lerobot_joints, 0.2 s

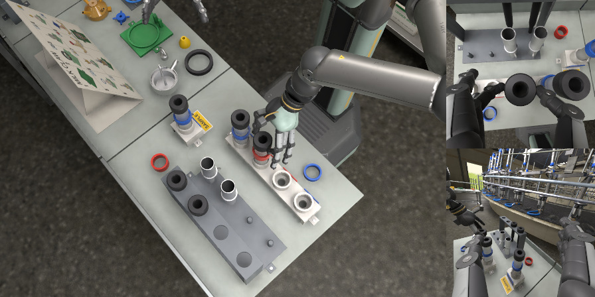R joints 4 29 22 137 -67 -2 143, 499 -151 399, 62 78 -7, 77 -60 21, 126, tips 0 -75 145, 23 74 147, 0 74 147, -23 74 147. L joints 112 49 -121 133 -60 -28 -110, 504 194 201, 49 -7 -87, -14 -99 0, 50, tips 0 34 144, 23 -78 145, 0 -34 147, -23 -78 145. Torso joints 831. Base. Camera 833 502 1256, -20 -32 -93, -76 65 -6
{"right_j1.pos": 4.4, "right_j2.pos": 28.8, "right_j3.pos": 22.1, "right_j4.pos": 137.2, "right_j5.pos": -66.5, "right_j6.pos": -1.8, "right_j7.pos": 143.4, "right_grip.pos": 100, "right_thumb_x.pos": 0.0, "right_thumb_y.pos": -75.3, "right_thumb_z.pos": 145.1, "right_index_x.pos": 23.0, "right_index_y.pos": 73.6, "right_index_z.pos": 146.7, "right_middle_x.pos": 0.0, "right_middle_y.pos": 73.6, "right_middle_z.pos": 146.7, "right_ring_x.pos": -23.0, "right_ring_y.pos": 73.6, "right_ring_z.pos": 146.7, "left_j1.pos": 111.6, "left_j2.pos": 48.6, "left_j3.pos": -121.4, "left_j4.pos": 132.9, "left_j5.pos": -59.6, "left_j6.pos": -28.0, "left_j7.pos": -110.3, "left_grip.pos": 40, "left_thumb_x.pos": 0.0, "left_thumb_y.pos": 34.3, "left_thumb_z.pos": 144.4, "left_index_x.pos": 23.0, "left_index_y.pos": -77.9, "left_index_z.pos": 145.0, "left_middle_x.pos": 0.0, "left_middle_y.pos": -33.9, "left_middle_z.pos": 147.2, "left_ring_x.pos": -23.0, "left_ring_y.pos": -78.0, "left_ring_z.pos": 144.9, "t1.pos": 830.7, "forward.pos": 0.0, "left.pos": 0.0, "turn_left.pos": 0.0}

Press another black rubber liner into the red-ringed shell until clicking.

{"right_j1.pos": 4.4, "right_j2.pos": 28.8, "right_j3.pos": 22.1, "right_j4.pos": 137.3, "right_j5.pos": -66.5, "right_j6.pos": -1.8, "right_j7.pos": 143.4, "right_grip.pos": 100, "right_thumb_x.pos": 0.0, "right_thumb_y.pos": -75.3, "right_thumb_z.pos": 145.1, "right_index_x.pos": 23.0, "right_index_y.pos": 73.6, "right_index_z.pos": 146.8, "right_middle_x.pos": 0.0, "right_middle_y.pos": 73.6, "right_middle_z.pos": 146.8, "right_ring_x.pos": -23.0, "right_ring_y.pos": 73.6, "right_ring_z.pos": 146.8, "left_j1.pos": 111.5, "left_j2.pos": 48.7, "left_j3.pos": -121.5, "left_j4.pos": 132.9, "left_j5.pos": -59.6, "left_j6.pos": -28.0, "left_j7.pos": -110.4, "left_grip.pos": 50, "left_thumb_x.pos": 0.0, "left_thumb_y.pos": 41.8, "left_thumb_z.pos": 144.4, "left_index_x.pos": 23.0, "left_index_y.pos": -88.9, "left_index_z.pos": 139.0, "left_middle_x.pos": 0.0, "left_middle_y.pos": -40.0, "left_middle_z.pos": 146.2, "left_ring_x.pos": -23.0, "left_ring_y.pos": -90.0, "left_ring_z.pos": 138.4, "t1.pos": 830.6, "forward.pos": 0.0, "left.pos": 0.0, "turn_left.pos": 0.0}
